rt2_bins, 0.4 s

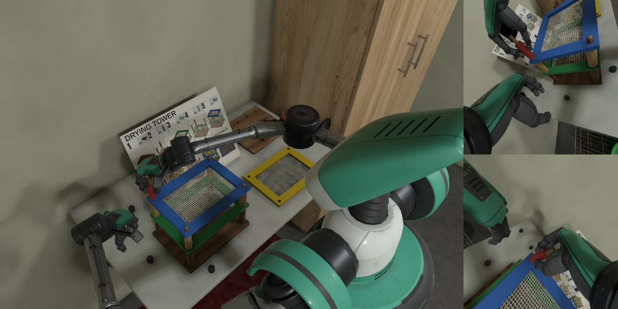R 562 176 248, 3 2 -100, 93 37 4, 14, tips 15 33 124, 23 61 125, 6 63 125, -10 42 56, -22 42 51. L 507 308 192, 0 1 -100, -58 82 1, 46, tips 15 -16 124, 24 -77 125, 6 -77 125, -10 -40 65, -21 -39 59. Base. Camera -112 528 1139, 49 -50 -71, -70 -71 2

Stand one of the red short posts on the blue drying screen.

0 128 128 125 128 128 128 254 128 128 128 128 128 128 128 128 128 128 128 128 128 128 128 128 128 128 128 128 128 132 128 128 128 128 128 128 128 128 128 128 128 128 128 128 128 128 128 128
